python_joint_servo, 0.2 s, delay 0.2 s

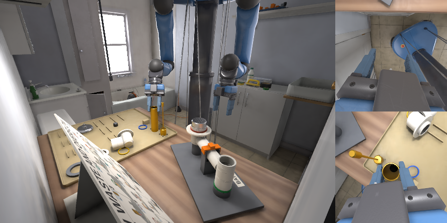R joints -7 -23 126 3 -73 -6, 398 -164 973, 49 11 -86, 22 -97 0, 37. L joints -15 -22 130 0 -101 -25, 308 155 971, 11 -3 -99, -64 -77 -5, 70. Torso joints 816. Base. Camera 1064 120 1268, -88 -28 -39, -30 95 -1
right.servo_j([-0.129, -0.402, 2.198, 0.047, -1.270, -0.099])
right.gripper.move(0.037)
left.servo_j([-0.265, -0.391, 2.273, -0.004, -1.764, -0.434])
left.gripper.move(0.070)
torso.move(0.816)
base.move(0.000, 0.000, 0.000)

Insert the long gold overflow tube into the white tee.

right.servo_j([-0.128, -0.406, 2.300, 0.049, -1.334, -0.096])
right.gripper.move(0.000)
left.servo_j([-0.265, -0.393, 2.274, -0.004, -1.763, -0.434])
